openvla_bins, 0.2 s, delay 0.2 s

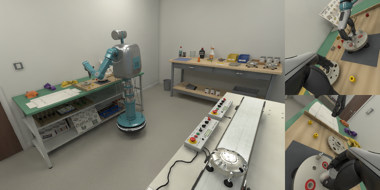R -624 -289 2309, 4 91 41, -92 19 -34, 21, tips 16 29 124, 24 65 125, 6 66 126. L -729 -258 2061, 4 91 41, 31 38 -87, 96, tips 15 11 123, 24 -101 125, 6 -104 125. Base. Camera 739, -4 -91 -41

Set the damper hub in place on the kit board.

128 127 128 128 128 128 71 128 127 128 128 130 128 128 130 128 123 127 130 128 128 128 184 128 127 128 128 129 128 128 132 128 128 128 128
